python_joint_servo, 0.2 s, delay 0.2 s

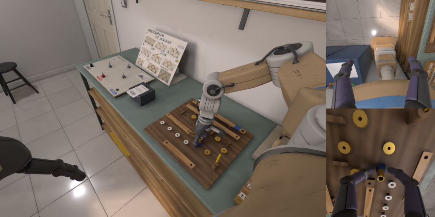R joints 85 67 -118 98 -57 -7 22, 308 -467 31, 0 0 -100, -13 99 0, 34, tips 0 -26 146, 0 25 146. L joints 127 2 -89 104 -82 36 -74, 282 48 351, -1 0 -100, 0 -100 0, 126, tips 0 75 146, 0 -74 147. Torso joints 581. Base. Head -40 42. Camera 81 -57 637, 57 -48 -67, -64 -77 0
right.servo_j([1.479, 1.175, -2.061, 1.707, -0.996, -0.116, 0.381])
right.gripper.move(0.034)
right.move_thumb(0.000, -0.026, 0.146)
right.move_index(0.000, 0.025, 0.146)
left.servo_j([2.221, 0.031, -1.552, 1.823, -1.426, 0.636, -1.293])
left.gripper.move(0.126)
left.move_thumb(0.000, 0.075, 0.146)
left.move_index(0.000, -0.074, 0.147)
torso.move(0.581)
base.move(0.000, 0.000, 0.000)
head.move(-0.700, 0.735)

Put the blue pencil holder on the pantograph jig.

right.servo_j([1.480, 1.176, -2.061, 1.709, -0.996, -0.117, 0.381])
right.gripper.move(0.019)
right.move_thumb(0.000, -0.017, 0.146)
right.move_index(0.000, 0.016, 0.147)
head.move(-0.698, 0.735)
